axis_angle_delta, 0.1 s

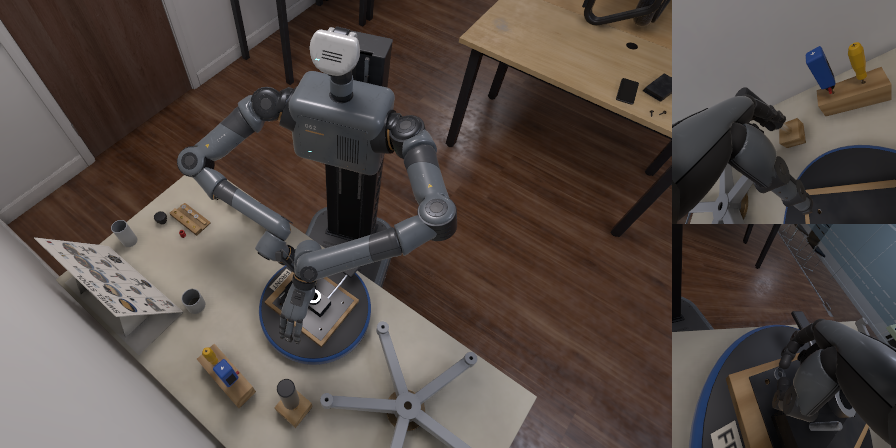R 383 -4 110, 0 0 -100, -35 94 0, 4, tips 17 31 108, 25 58 109, 6 45 65, -13 42 58. L 605 47 254, 0 0 -100, -100 0 0, 96, tips 17 13 122, 29 -106 123, 6 -107 125, -18 -107 121. Base. Camera 1021 329 1516, -50 -18 -84, -33 94 -1

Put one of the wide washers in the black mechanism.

right position: 0.0 0.1 -1.6; rotation: 0.39 -0.07 0.92 1.0; gripper: 0.1; thumb: 0.0 0.4 -0.1; index: 0.0 -0.4 -0.2; middle: 0.0 0.0 0.0; ring: 0.0 -0.1 0.1
left position: 0.0 0.0 0.0
base: 0.0 0.0 0.0
